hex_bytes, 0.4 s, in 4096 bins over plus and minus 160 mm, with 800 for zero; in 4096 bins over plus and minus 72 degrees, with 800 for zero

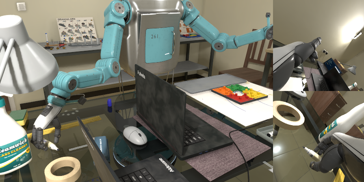R -308 455 655, 0 100 0, -61 0 -79, 32, tips 15 24 124, 24 70 125, 7 71 126. L 575 134 1036, -92 1 -39, -39 -2 92, 0, tips 64 -95 80, 22 -68 99, 5 -70 104. Base. Camera 469, 0 37 93, 100 1 0

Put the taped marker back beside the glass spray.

7FE7FF7C9800800800ABD800800800800800800800800800800800800800800800FFF800800800800800800800800800800800800
